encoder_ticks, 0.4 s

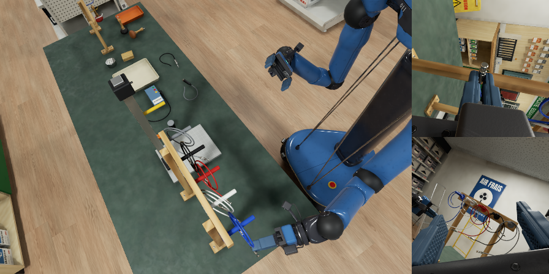R joints 19 -8 141 96 -59 81, 439 -137 375, 58 70 42, 35 -67 65, 94. L joints 19 25 100 32 -54 58, 739 342 242, 97 -12 -23, 22 -13 97, 8. Torso joints 574. Camera 813 390 1091, -6 -48 -87, -93 34 -12
2260,1955,3652,3138,1379,2971,94,2264,2332,3181,2408,1434,2703,8,574

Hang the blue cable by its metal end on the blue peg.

2260,1955,3652,3138,1379,2971,94,2263,2332,3180,2408,1435,2702,48,574
